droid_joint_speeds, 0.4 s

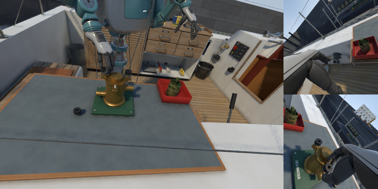R joints -15 83 -31 132 3 -50 87, 314 -357 173, 1 0 -100, 99 -12 1, 38, tips 15 20 124, 24 72 125, 6 73 126. L joints 6 7 -15 143 -4 -107 15, 369 179 285, 0 0 -100, -100 0 0, 96, tips 15 12 123, 21 -106 124, 4 -106 125. Torso joints 375. Base. Camera 721 -654 464, -43 65 -63, 73 66 19

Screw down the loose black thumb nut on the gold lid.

[-0.01, 0.09, 0.02, 0.07, 0.03, -0.02, 0.06, 0.59, 0.000, 0.000, 0.000, 0.000, 0.003, -0.001, 0.000, 0.000, 0.000, 0.00, 0.00, 0.00, 0.00, 0.00, 0.00, 0.00, 0.00, 0.000, 0.000, 0.000, 0.000, 0.000, 0.000, 0.000, 0.000, 0.000, 0.000, 0.000, 0.000, 0.000]
